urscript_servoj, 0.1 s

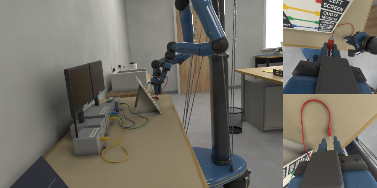R joints -23 -14 96 0 -82 68, 318 -114 55, 1 0 -100, -71 -71 0, 26. L joints -40 -32 130 -2 -73 43, 281 59 197, 34 -24 -91, 0 -97 26, 19. Torso joints 816. Base. Camera 339 1628 411, 6 -98 -20, -99 -5 -9
servoj([-0.4047, -0.2454, 1.6772, -0.0027, -1.4265, 1.1889]) # right
rq_move(185) # right
servoj([-0.6925, -0.5513, 2.2647, -0.0347, -1.2807, 0.7464]) # left
rq_move(204) # left
set_torso([0.816])
set_base([0.000, 0.000, 0.0000])

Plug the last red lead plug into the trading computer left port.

servoj([-0.3994, -0.2335, 1.6273, -0.0011, -1.3974, 1.2011]) # right
rq_move(255) # left
